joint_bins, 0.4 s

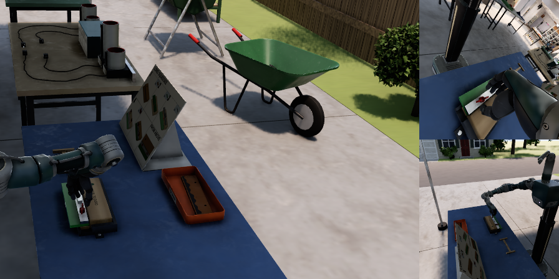R joints 46 58 -52 88 105 -93 -97, 447 -261 93, 1 0 -100, -51 86 0, 40, tips 15 20 124, 21 74 126, 4 75 125, -13 75 121, -27 76 109. Torso joints 780. Base. Camera 266 -1697 999, 34 84 -43, 94 -33 8

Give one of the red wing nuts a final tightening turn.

140 114 120 117 117 94 85 106 128 128 128 128 128 128 128 128 128 128 128 128 128 128 128 128 128 128 128
